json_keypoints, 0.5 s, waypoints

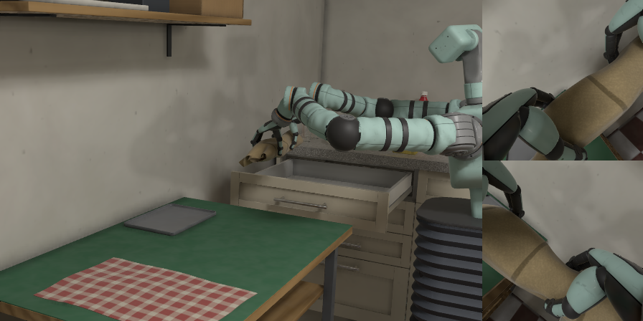R 640 69 1019, 0 18 -98, 100 0 0, 35, tips 12 15 104, 18 60 105, 4 64 104. L 640 193 1020, 0 -18 -98, -100 0 0, 56, tips 12 -3 105, 18 -71 105, 4 -72 105. Base. Camera -130 1897 1369, 44 -87 -20, -89 -46 3
{"right": {"points": [639.6, 47.7, 1136.8, 612.6, 69.4, 1018.7, 667.4, 69.2, 1018.8], "thumb": [12.2, 14.7, 104.0], "index": [17.6, 60.1, 104.7], "middle": [3.8, 64.3, 104.1]}, "left": {"points": [640.2, 214.5, 1137.7, 602.3, 193.2, 1019.6, 678.3, 193.3, 1019.7], "thumb": [12.2, -2.7, 104.5], "index": [17.8, -71.1, 104.8], "middle": [3.6, -71.6, 105.2]}, "base": [0.0, 0.0, 0.000]}

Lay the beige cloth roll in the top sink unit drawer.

{"right": {"points": [639.7, 47.5, 1137.4, 619.8, 69.1, 1019.3, 659.9, 69.0, 1019.3], "thumb": [14.2, 30.7, 101.2], "index": [17.2, 47.2, 102.1], "middle": [3.7, 64.2, 104.2]}, "left": {"points": [640.2, 214.3, 1138.2, 609.7, 193.0, 1020.1, 671.0, 193.1, 1020.2], "thumb": [14.0, -21.7, 103.6], "index": [17.0, -56.6, 103.7], "middle": [3.5, -71.8, 105.0]}, "base": [3.8, -16.7, 0.000]}
